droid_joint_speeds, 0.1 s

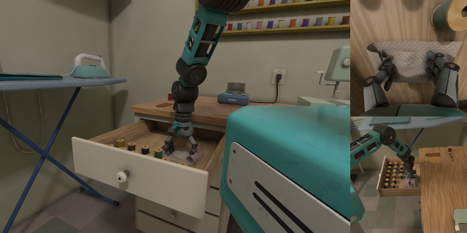R joints -12 76 78 0 26 -41, 561 115 650, 0 0 -100, 60 80 0, 68, tips 0 -41 122, 19 41 123, 0 42 123, -19 41 123. Camera -28 276 936, 95 -21 -24, -21 -98 4

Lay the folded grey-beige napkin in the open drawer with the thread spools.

[0.00, 0.00, 0.00, 0.00, 0.00, 0.00, 0.25, 0.000, -0.037, -0.005, 0.000, 0.049, -0.001, 0.000, 0.041, -0.001, 0.000, 0.039, -0.001]
